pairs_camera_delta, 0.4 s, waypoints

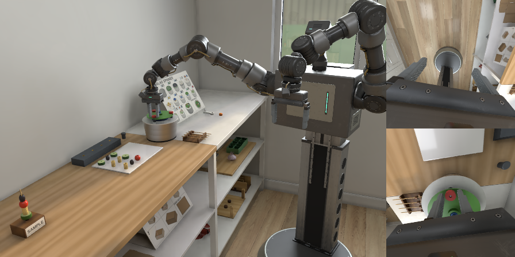R -215 -76 1936, 5 94 35, -94 -7 33, 33. L 356 -23 1304, 4 94 34, -76 -19 62, 110. Base. Camera 743, -4 -94 -34

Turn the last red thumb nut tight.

R: position x=-1 y=+1 z=-1 rotation rx=-2.4 ry=-50.5 rz=-18.6 | L: position x=+0 y=+1 z=+0 | base forward=+0 left=+0 turn_left=+0.0
